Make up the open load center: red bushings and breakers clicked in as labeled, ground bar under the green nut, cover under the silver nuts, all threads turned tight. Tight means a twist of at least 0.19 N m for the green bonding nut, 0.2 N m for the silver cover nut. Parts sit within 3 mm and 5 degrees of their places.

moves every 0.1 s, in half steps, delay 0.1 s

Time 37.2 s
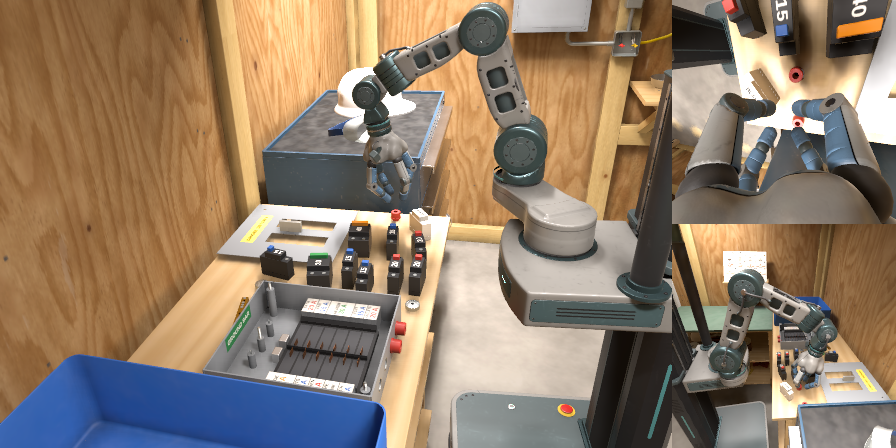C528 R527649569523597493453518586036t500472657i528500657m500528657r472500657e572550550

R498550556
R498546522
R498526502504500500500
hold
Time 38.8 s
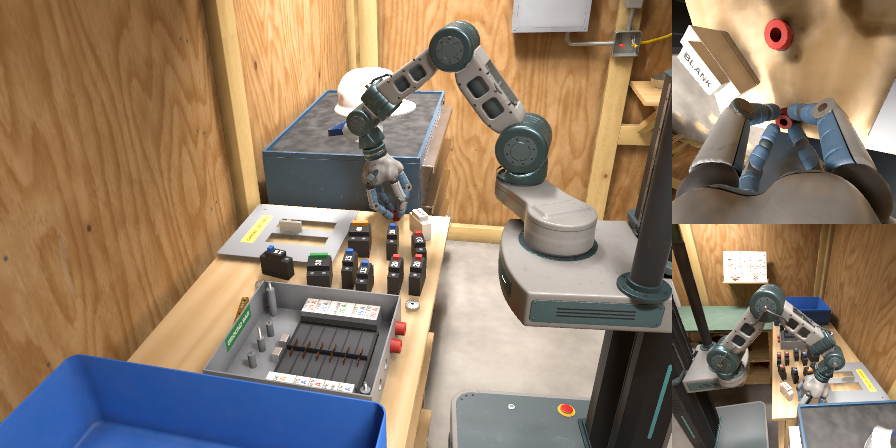C528 R527668579528596493453520586022t500480658i520500658m500522658r479500658e559560559

Rt500508496i487500493m500487494r512500494
R500494500i488500494
R500472500
R500448498
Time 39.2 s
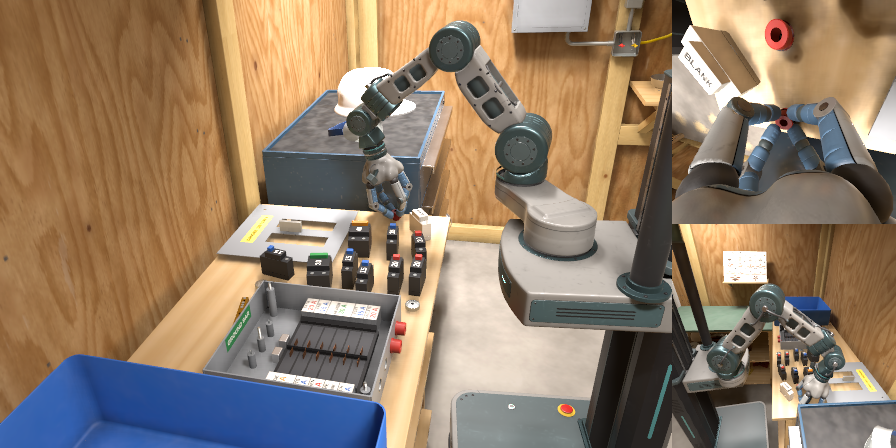C528 R527667579528596493453521586020t500481656i519500657m500520656r480500656e559560559

R499424482500500502500
R497414462500500504500
R499432426503500510500
R499460394503500514500
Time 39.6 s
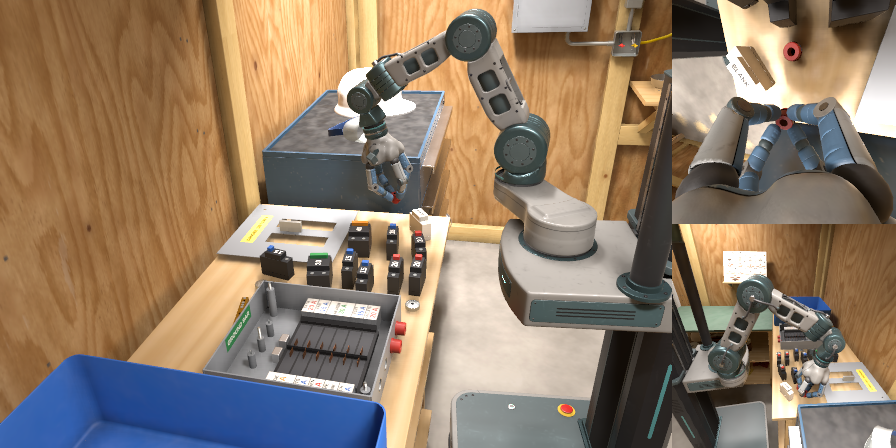C528 R527651573525597493453518586020t500481656i519500657m500520656r480500656e566554554

R497476374503500516500
R495484368503500516500e551482460
R497488368503500516500
R499488368503500518500
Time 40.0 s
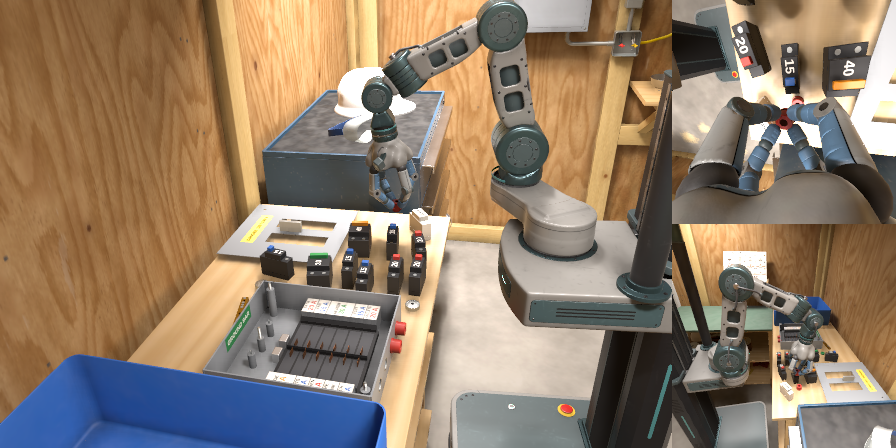C528 R525646547513599497451509587020t500481656i519500657m500520656r480500656e579547544

R495488366503500518500
R495488366503500518500
R497490368501500518500
R497490368501500516500
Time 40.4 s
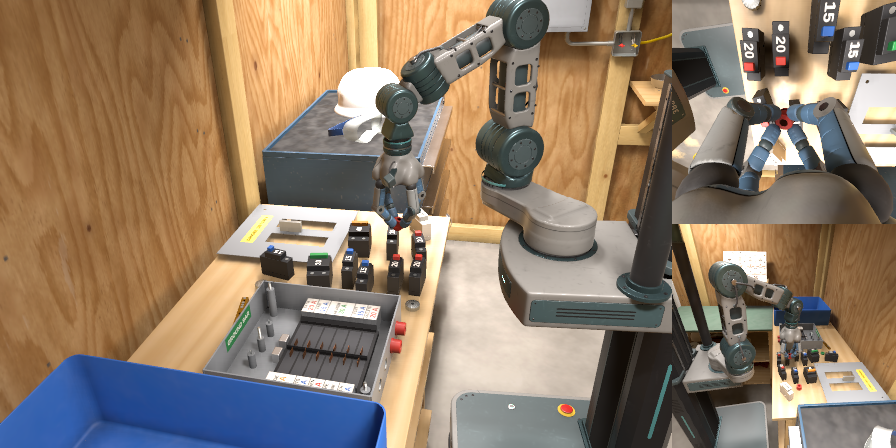C528 R524644518500600501450499587020t500481656i519500657m500520656r480500656e585546539

R497488368503500516500
R495488368503500518500
R497488370503500520500
R497490370506500526500
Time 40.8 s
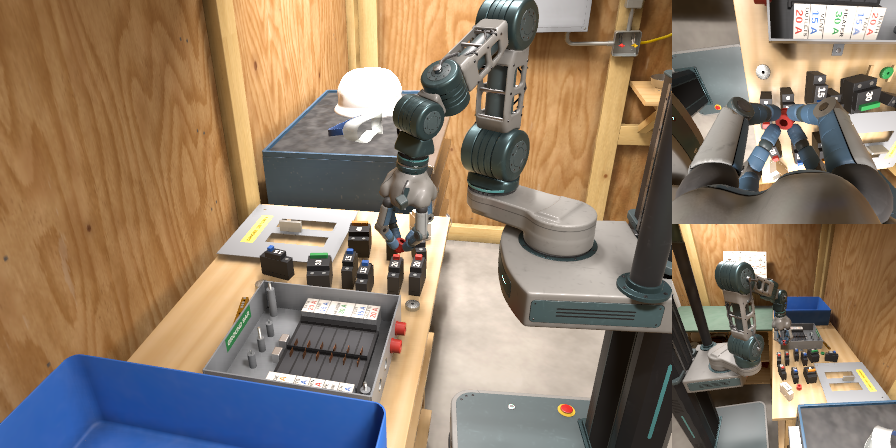C528 R523641489487599504451490587020t500481656i519500657m500520656r480500656e579546534

R499498368511500539500
R501504368516500555500e465510366
R501506372519498571500
R501510376520498581500
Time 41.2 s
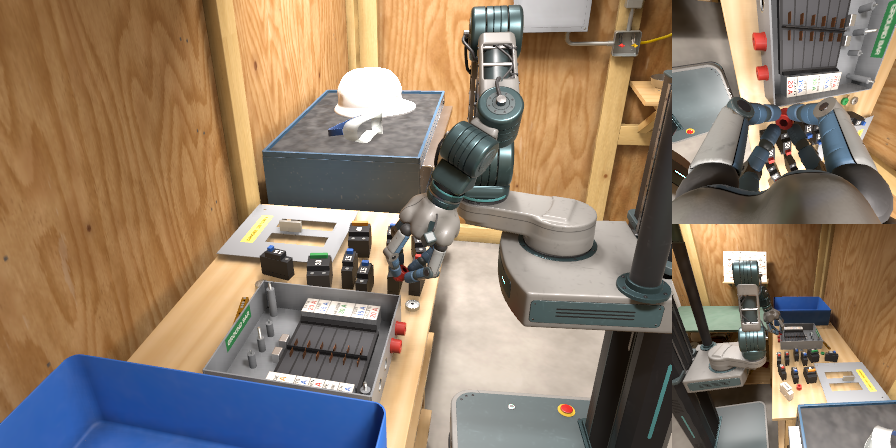C528 R521641461456589513459467585020t500481656i519500657m500520656r480500656e568546513

R499512376520498583500
R500516382522498581500
R501536400519498571500e585626280
R500564420516498559500e579634306
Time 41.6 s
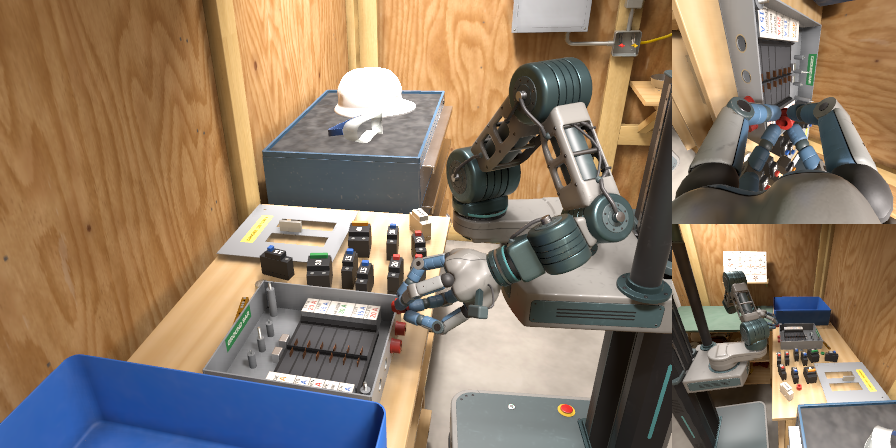C528 R521642436415548523486438577020t500481656i519500657m500520656r480500656e578561465

R497590452511498537500e560616349
R497606482e537594401
R496590502e518568447
R496564506500500500500
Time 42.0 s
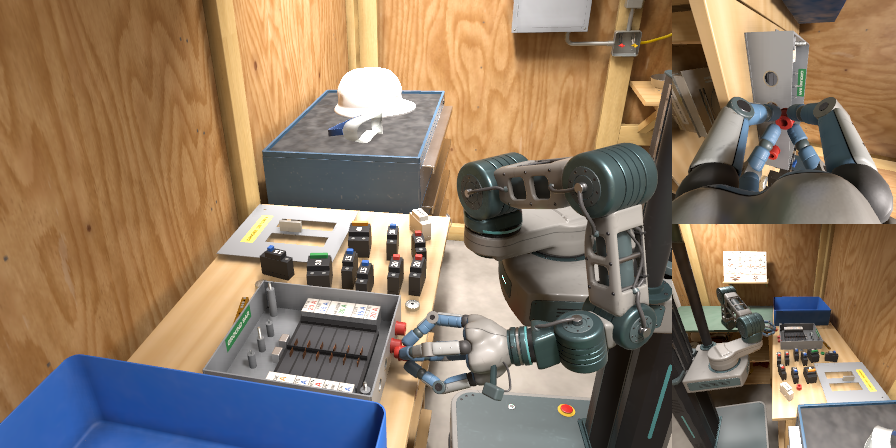C528 R520661426407526525501431573020t500481656i519500657m500520656r480500656e591586432

R498534502
hold
hold
hold
